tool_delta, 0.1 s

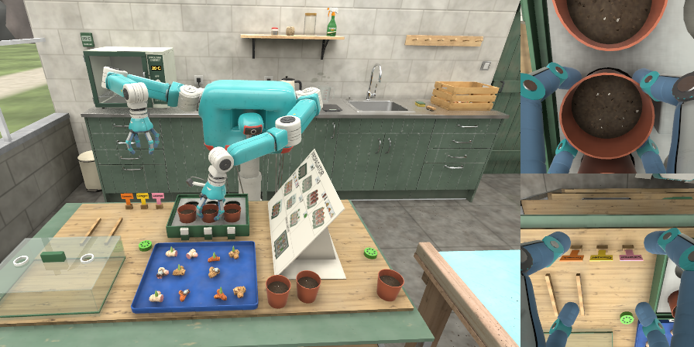R -446 446 1105, -1 100 0, 74 0 -67, 80, tips 0 -46 123, 46 0 123, 0 46 123, -47 0 123. L -172 615 916, -23 97 0, -73 -17 66, 58, tips 0 36 123, 36 0 123, 0 -36 123, -36 0 123. Base. Camera 692, 1 45 90, 100 -2 0

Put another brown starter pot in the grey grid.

R500500500t500500500i500500500m500500500r500500500 L499500500500500500485t500494499i491501498m500509498r509501498 B500500500
